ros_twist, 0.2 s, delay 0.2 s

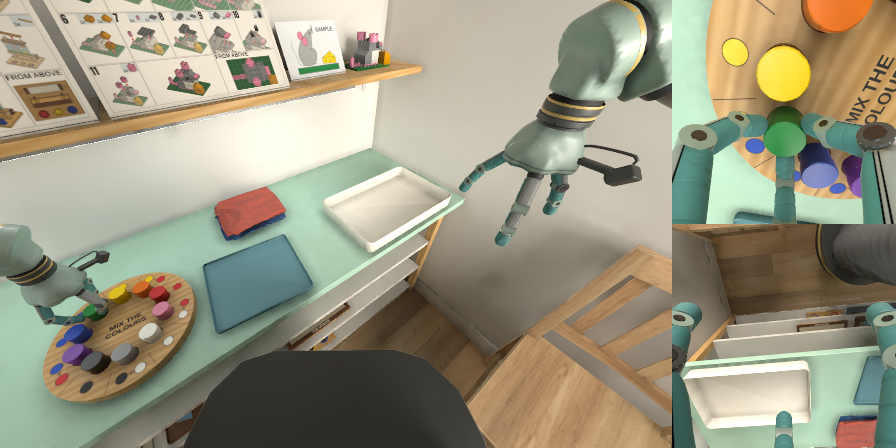R 423 -305 1114, 0 0 -100, 0 100 0, 142, tips 0 -82 147, 71 41 147, -71 41 147. L 383 598 833, 0 0 -100, -12 -99 0, 33, tips 0 25 145, 20 -13 145, -23 -12 145. Base. Camera 107 0 1382, 72 -1 -69, -1 -100 0

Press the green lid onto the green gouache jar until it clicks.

right_twist: {linear: {x: 0.001, y: 0.002, z: 0.000}, angular: {x: 0.00, y: 0.00, z: 0.00}}
right_gripper: {position: 0.142}
right_thumb: {thumb_x: 0.000, thumb_y: 0.000, thumb_z: 0.000}
right_index: {index_x: 0.000, index_y: 0.000, index_z: 0.000}
right_middle: {middle_x: 0.000, middle_y: 0.000, middle_z: 0.000}
left_twist: {linear: {x: 0.001, y: 0.002, z: -0.001}, angular: {x: 0.00, y: 0.00, z: 0.00}}
left_gripper: {position: 0.057}
left_thumb: {thumb_x: 0.000, thumb_y: 0.061, thumb_z: 0.005}
left_index: {index_x: 0.051, index_y: -0.021, index_z: 0.005}
left_middle: {middle_x: -0.037, middle_y: -0.023, middle_z: 0.005}
cmd_vel: {linear: {x: 0.000, y: 0.000}, angular: {z: 0.00}}
